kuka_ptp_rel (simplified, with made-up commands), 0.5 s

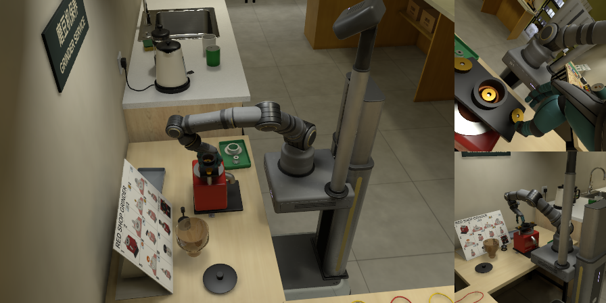R joints 132 -45 122 80 31 112 168, 412 71 243, 0 0 -100, -100 2 0, 38, tips 13 14 104, 20 65 105, 6 65 105. Torso joints 506. Base. Camera 433 1270 1252, -6 -78 -62, -100 8 -1

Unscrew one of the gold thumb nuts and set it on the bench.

PTP_REL {A1 -0.11, A2 -1.78, A3 0.15, A4 1.21, A5 1.24, A6 -2.02, A7 -0.77}
GRIP(20.2)
SET_thumb({thumb_x 0.2, thumb_y 4.1, thumb_z 0.1})
SET_index({index_x 0.0, index_y -7.1, index_z 0.1})
SET_middle({middle_x 0.0, middle_y -7.2, middle_z 0.0})
